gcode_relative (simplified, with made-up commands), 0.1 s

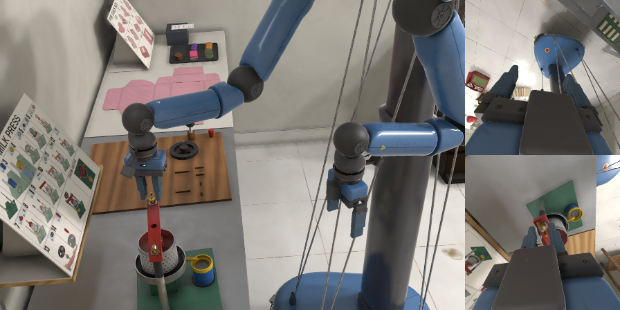R 612 -78 250, 0 0 -100, -87 50 0, 28. L 220 215 245, 0 0 -100, 0 -100 0, 94. Base. Camera 801 1038 1115, -29 -77 -57, -92 38 -5

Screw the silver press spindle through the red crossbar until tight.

T1 G91 G1 X-5.6 Y-12.5 Z14.0 A-0.3 B0.2 C0.8 S28.0
